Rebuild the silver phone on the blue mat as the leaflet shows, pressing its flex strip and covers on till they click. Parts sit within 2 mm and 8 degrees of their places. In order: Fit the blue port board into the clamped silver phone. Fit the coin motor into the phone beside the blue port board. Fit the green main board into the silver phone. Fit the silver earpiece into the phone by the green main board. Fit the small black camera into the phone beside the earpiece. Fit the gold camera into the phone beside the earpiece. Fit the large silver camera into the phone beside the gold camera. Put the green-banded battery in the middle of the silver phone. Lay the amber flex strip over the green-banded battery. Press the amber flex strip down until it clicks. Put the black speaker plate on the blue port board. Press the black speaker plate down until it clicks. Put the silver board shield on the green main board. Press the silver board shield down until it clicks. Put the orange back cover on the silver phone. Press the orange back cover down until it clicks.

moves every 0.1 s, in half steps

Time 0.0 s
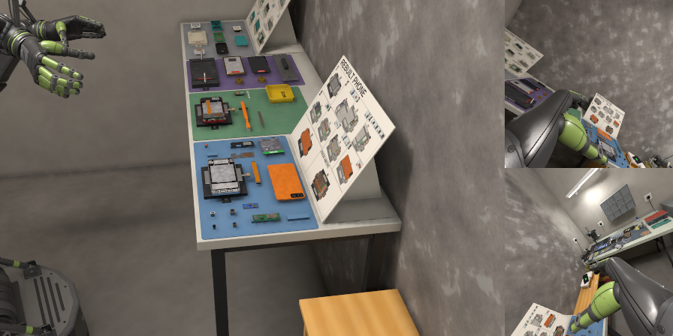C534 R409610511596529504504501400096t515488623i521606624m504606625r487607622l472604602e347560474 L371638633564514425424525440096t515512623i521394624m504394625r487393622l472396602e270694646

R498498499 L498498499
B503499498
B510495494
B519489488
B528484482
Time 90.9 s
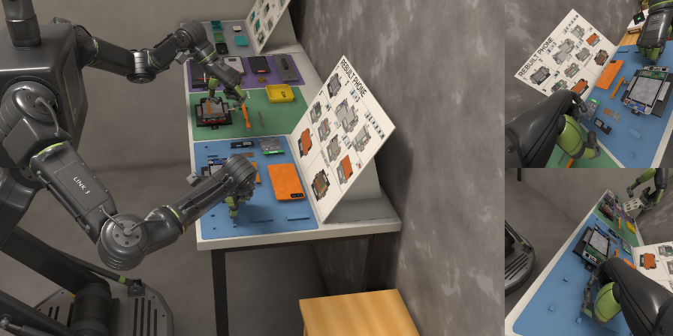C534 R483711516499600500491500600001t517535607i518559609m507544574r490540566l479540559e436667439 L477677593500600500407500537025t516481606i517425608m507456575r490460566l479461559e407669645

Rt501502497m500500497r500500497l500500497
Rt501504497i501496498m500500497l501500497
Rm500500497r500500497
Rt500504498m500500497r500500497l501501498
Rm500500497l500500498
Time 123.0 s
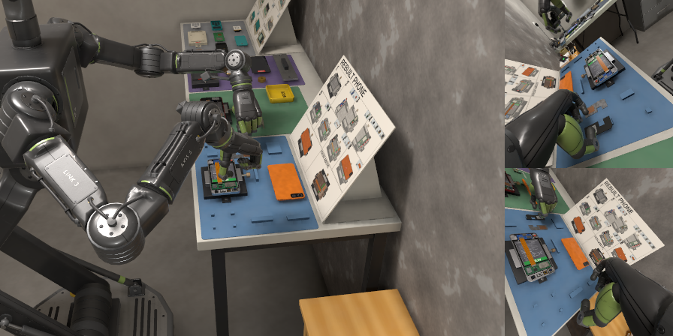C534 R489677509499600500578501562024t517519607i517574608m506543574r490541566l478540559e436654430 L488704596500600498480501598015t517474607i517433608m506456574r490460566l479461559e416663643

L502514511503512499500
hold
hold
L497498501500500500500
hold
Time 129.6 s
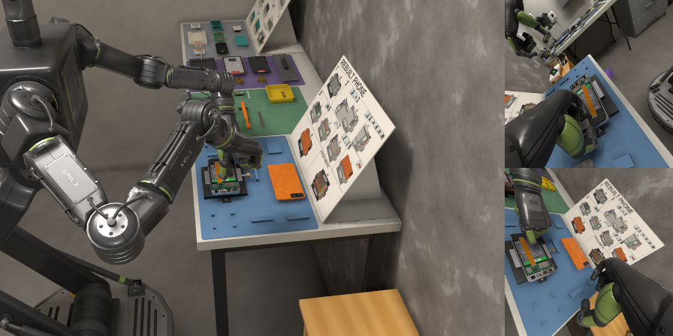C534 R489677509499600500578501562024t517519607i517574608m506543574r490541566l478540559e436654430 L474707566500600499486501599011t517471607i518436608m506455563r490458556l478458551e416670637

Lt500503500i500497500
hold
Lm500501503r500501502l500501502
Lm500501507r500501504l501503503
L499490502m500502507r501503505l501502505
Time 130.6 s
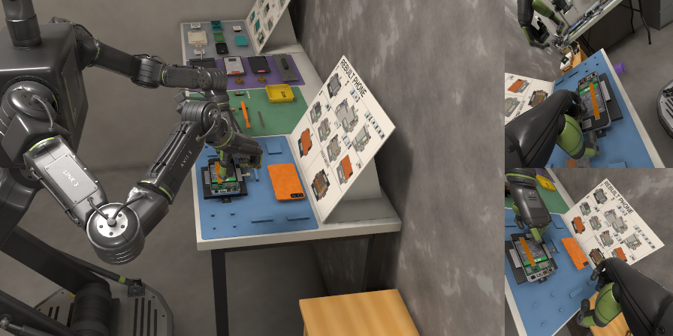C534 R489677509499600500578501562024t517519607i517574608m506543574r490541566l478540559e436654430 L474705566500600500459500591024t516480607i517426607m506457574r490460564l478461558e412671639

L497498501499416502500r500500502
L497498501499412502500l501500502
L498498499500414500500
L500498500500418500500
L500498500500430500500
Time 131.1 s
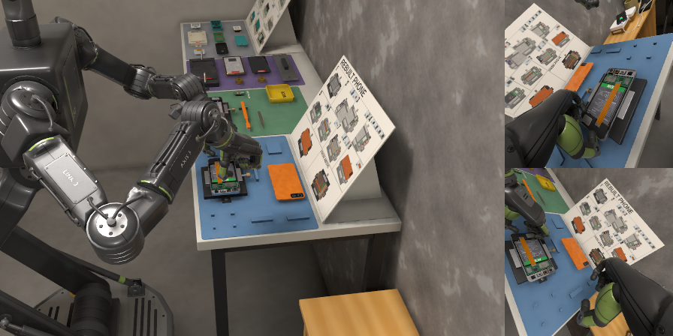C534 R489677509499600500578501562024t517519607i517574608m506543574r490541566l478540559e436654430 L474705566499600499406500535025t516480607i517426607m506456574r490460566l479461560e408679635

L498498499500444500500
L498498499500460500500
L497500501502474501500
L495502504503486499500
L494502506
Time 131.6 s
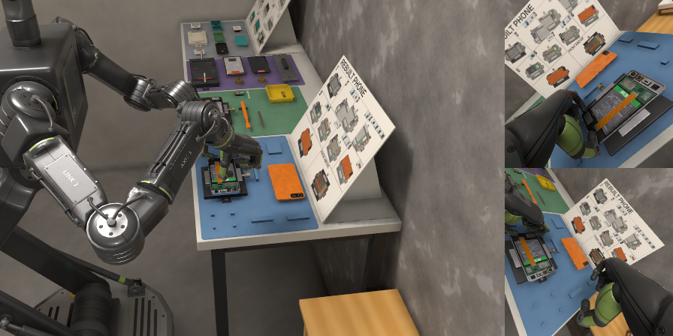C534 R489677509499600500578501562024t517519607i517574608m506543574r490541566l478540559e436654430 L474705566500600499400500501025t516480607i517426607m506456574r490460566l479461560e409684627

L495504504
L496506502
L497506501
L497506501
hold
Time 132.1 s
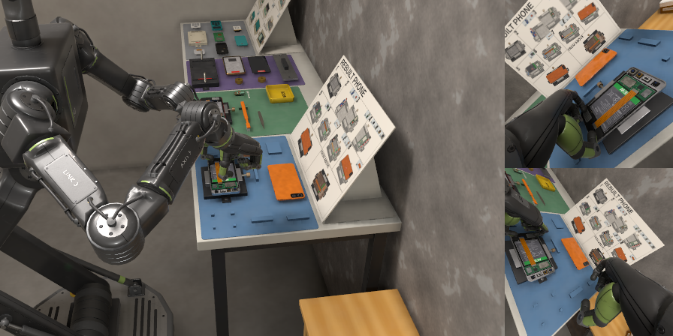C534 R489677509500600500578501562024t517519607i517574608m506543574r490541566l478540559e436654430 L473706567500600500400500501025t516480607i517426607m506456574r490460566l479461560e408684628

hold
L499508502
L499514502
L496520502
L496524502502500501500t501501500i499500502
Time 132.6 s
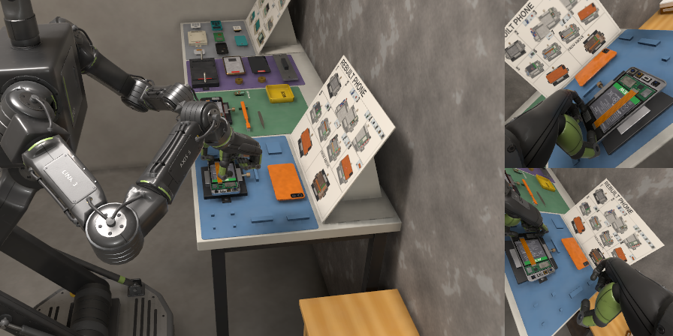C534 R489677509500600500578500562024t517519607i517574608m506543574r490541566l478540559e436654430 L473707567501600499400501501024t516480606i517426606m506456574r490460566l479461560e408684628

hold
Li499500503
L496514502t502501501
L496508502t503501501
L496504502i499499502
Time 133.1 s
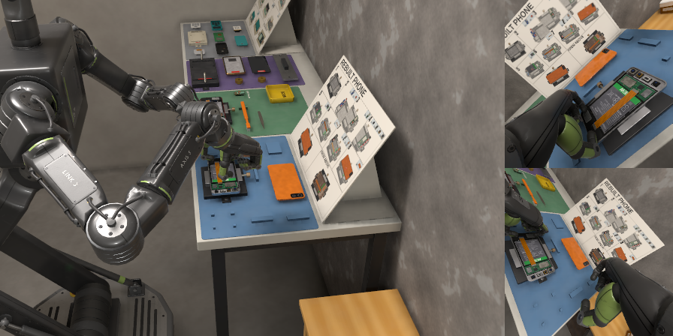C534 R489677509499600500578501562024t517519607i517574608m506543574r490541566l478540559e436654430 L474707567501600500400501501024t517480606i517427607m506456574r490460566l479461560e408684628

L494500501t502501501i499498502
L494500501500492500500
L496502502500486500500t499500500
L496502502502482501500
L498502503502482501500
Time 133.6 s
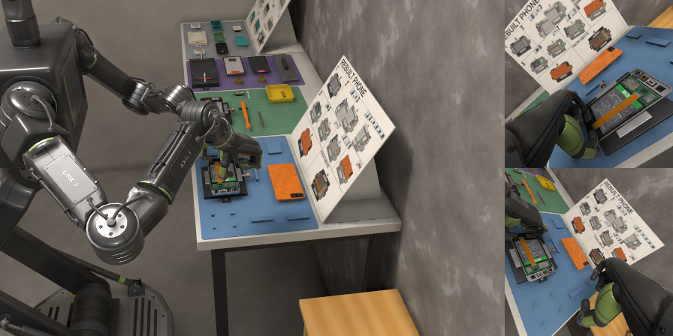C534 R489677509500600500578500562024t517519607i517574608m506543574r490541566l478540559e436654430 L473706566501600500400501491025t517481607i516426608m506456574r490460566l479461560e408685625

L498502503i499498501
hold
Li499498500
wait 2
L498492503
L498484503t500494500i501505500
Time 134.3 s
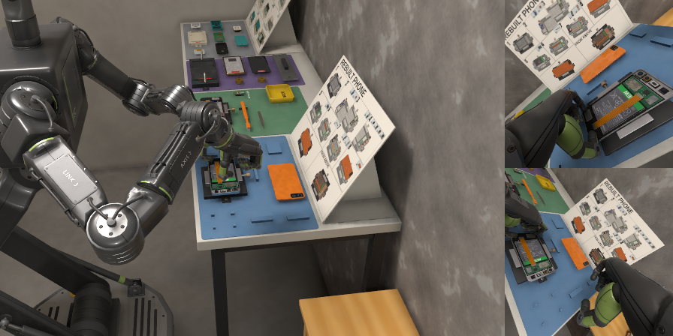C534 R489677509499600500578501562024t517519607i517574608m506543574r490541566l478540559e436654430 L473706567501600501401501488026t517481606i516425608m506456574r490460566l479461560e409686624

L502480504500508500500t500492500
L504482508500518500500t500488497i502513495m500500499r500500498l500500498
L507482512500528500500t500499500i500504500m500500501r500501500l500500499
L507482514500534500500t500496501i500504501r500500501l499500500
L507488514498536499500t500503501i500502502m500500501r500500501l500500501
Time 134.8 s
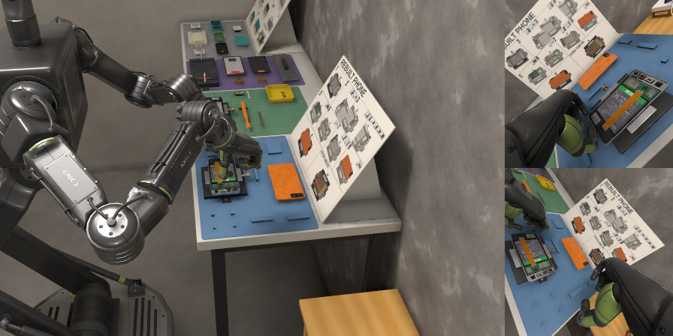C534 R489677509499600500578500562024t517519607i517574608m506543574r490541566l478540559e436654430 L475701569501600501401501511012t517472607i517434608m506456575r490460566l478461559e410682630

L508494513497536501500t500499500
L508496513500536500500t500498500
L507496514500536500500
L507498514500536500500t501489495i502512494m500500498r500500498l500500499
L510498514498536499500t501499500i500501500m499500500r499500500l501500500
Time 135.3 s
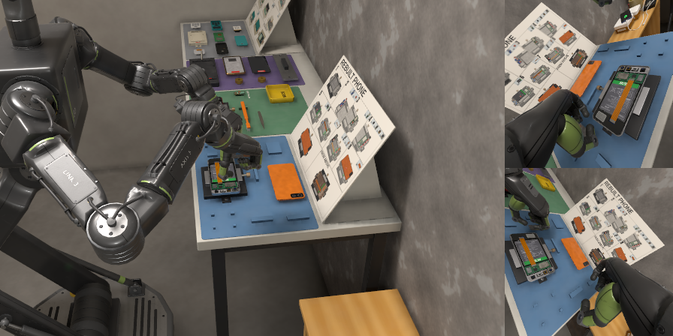C534 R489677509499600500578501562024t517519607i517574608m506543574r490541566l478540559e436654430 L478701573500600500411500545002t517466605i519442605m506456574r490460565l479461559e408676638

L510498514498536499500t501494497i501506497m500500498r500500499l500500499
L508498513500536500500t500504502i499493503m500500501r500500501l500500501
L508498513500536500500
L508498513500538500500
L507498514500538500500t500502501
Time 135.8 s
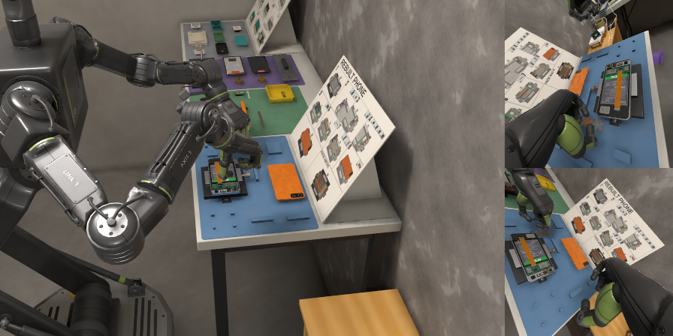C534 R489677509499600500578501562024t517519607i517574608m506543574r490541566l478540559e436654430 L480701576500600499432500573007t518468606i518437607m506456574r490460566l478461560e409671642

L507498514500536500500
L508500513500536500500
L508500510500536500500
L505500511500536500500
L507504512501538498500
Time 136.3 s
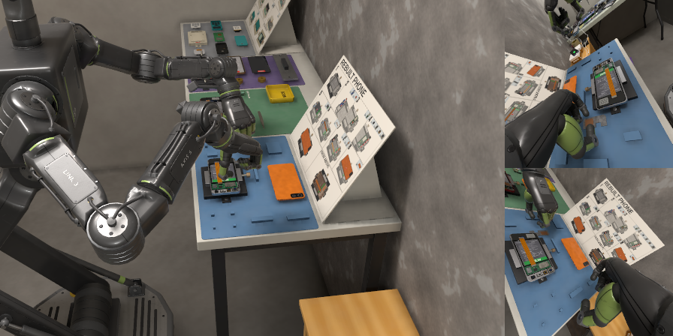C534 R489677509499600500578501562024t517519607i517574608m506543574r490541566l478540559e436654430 L483701579500600499461501592008t518469606i518437607m506456574r490460566l478461560e413667642

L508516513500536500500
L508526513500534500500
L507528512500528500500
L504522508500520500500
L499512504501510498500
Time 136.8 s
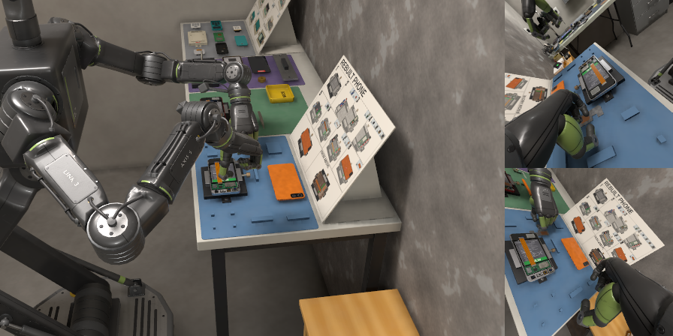C534 R489677509499600500578501562024t517519607i517574608m506543574r490541566l478540559e436654430 L485708582499600499486501599008t518469606i518437607m506456574r490460566l478461560e418667638

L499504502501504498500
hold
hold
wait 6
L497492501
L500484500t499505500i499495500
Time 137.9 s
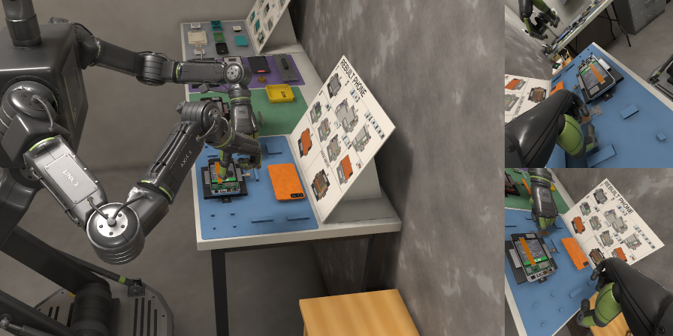C534 R489677509499600500578501562024t517519607i517574608m506543574r490541566l478540559e436654430 L485708582500600499487501599008t518469606i518437607m506456574r490460566l478461560e418667637

L511484488500502500500
L519492474
L522504474500502500500
L519510479
L509510487
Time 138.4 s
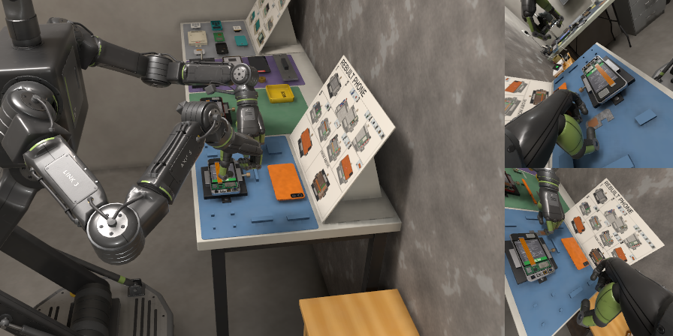C534 R489677509499600500578501562024t517519607i517574608m506543574r490541566l478540559e436654430 L490707577500600499488501599015t517474606i517432608m506456574r490460566l478461560e423666632

hold
L497500501
hold
hold
hold
L500510500500502500500
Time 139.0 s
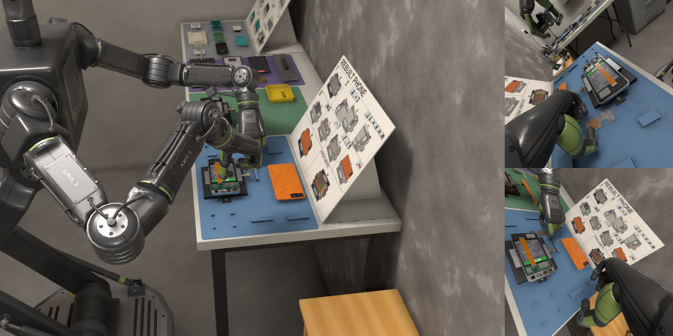C534 R489677509499600500578501562024t517519607i517574608m506543574r490541566l478540559e436654430 L491708576500600499488501599015t517474606i517432608m506456574r490460566l478461560e423667631

L497522501500504500500
L497522501
L499516502
L497514501
L497512501
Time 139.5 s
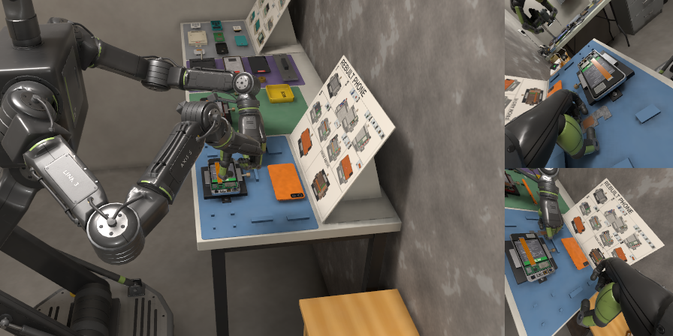C534 R489677509499600500578501562024t517519607i517574608m506543574r490541566l478540559e436654430 L491714576500600499490501599015t517474606i517432608m506456574r490460566l478461560e423669630

L499508502
Li500500501
Lt500501501
Lt501496501i501504501
Li500504501
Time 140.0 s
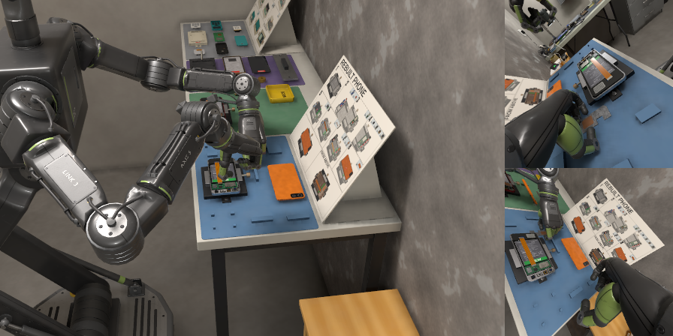C534 R489677509499600500578501562024t517519607i517574608m506543574r490541566l478540559e436654430 L491714576500600499490501599013t517473606i518433607m506456574r490460566l478461560e423669630

Li500504501
Lt500501500i499500500
Lt500499499i500502499m500500499r500500499l501500499
Lt500496498i501504498m500500497r500500497l501500497
Lt500494498i501505498
Lt500495499m500500497r500500497
Lt500495499i501506499m500500497r500500497l501500497
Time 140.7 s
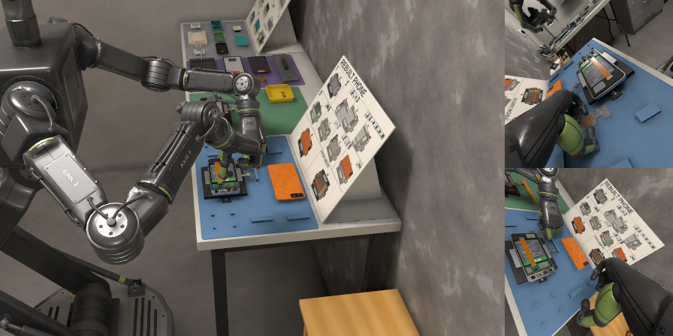C534 R489677509500600500578501562024t517519607i517574608m506543574r490541566l478540559e436654430 L491714576500600499490501599012t517472606i518434607m506456571r490460563l479461557e423669630

Lm500500497
hold
Lm500500497r500500497l500500498
L496498502
L496488499
L494470494t501494498i501507498m500500497r500499498l500499498
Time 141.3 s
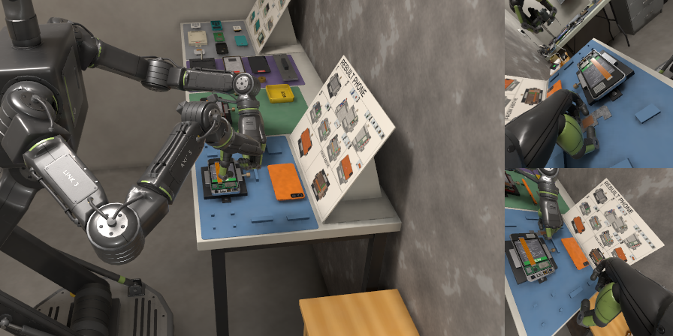C534 R489677509499600500578501562024t517519607i517574608m506543574r490541566l478540559e436654430 L491713576499600499490501599012t517472607i518435608m506456567r490460559l479461553e423668630

L494450487
L490436472
L486432452t501493497m500499498r499499499l500499499
L480452429500498500500i501507497e517490485
L476478414500496500500t500496499i500503499m500499499r499499499l500499499e517500475
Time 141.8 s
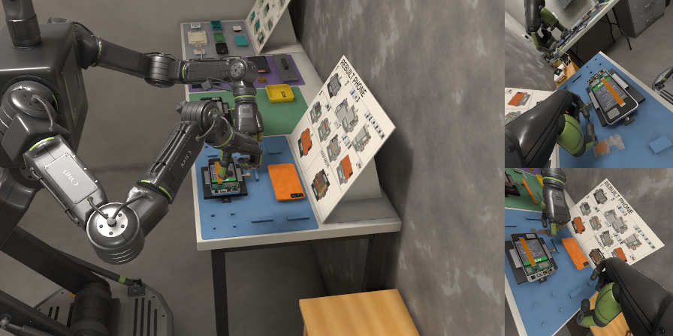C534 R489677509500600500578501562024t517519607i517574608m506543574r490541566l478540559e436654430 L488699566500600500489500599003t518466604i519441606m506455563r490459557l478459551e426665629

L473492407t499501502i499502502m500501511r500501509l500502508
L474498408498496499500t499500502i499502502
L480502436t500499502i500502502
L489500476t500497501i500504501
L497498498t500496500i500505500l501500501
